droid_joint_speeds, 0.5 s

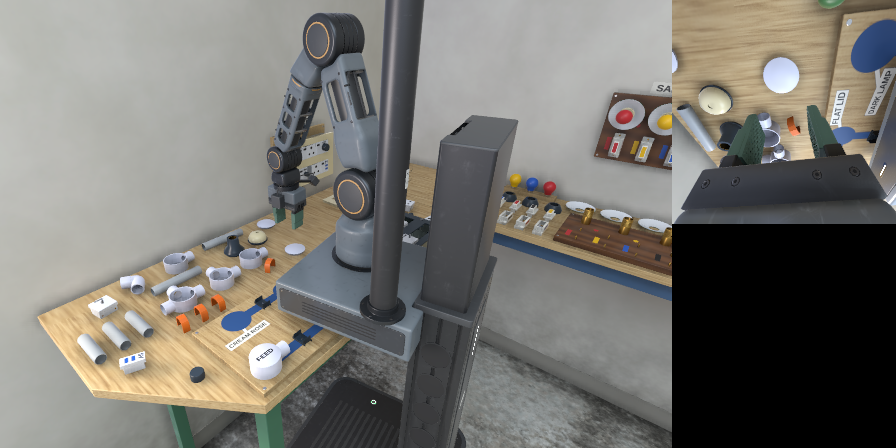R joints 14 12 141 -1 26 -98, 336 -71 115, 0 -1 -100, -100 9 0, 54. Torso joints 577. Base. Camera -278 732 626, 44 -77 -46, -87 -50 0

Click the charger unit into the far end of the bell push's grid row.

[-0.95, 0.06, -0.09, 0.01, 0.04, 0.30, 0.43, 0.000, 0.000, 0.000, 0.000]
